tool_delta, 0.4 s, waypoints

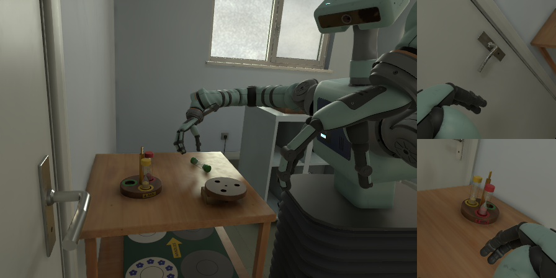R -36 320 931, 28 88 -39, -81 0 -58, 45, tips 13 10 105, 18 68 106, 3 68 105. L 146 130 307, 0 100 0, 100 0 9, 81, tips 13 10 103, 18 -89 104, 3 -90 105. Base. Camera 384, 2 29 96, 100 -8 0

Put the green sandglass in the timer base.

R479473510501506498501t500500500i500500500m500500500 L500500500 B500500500
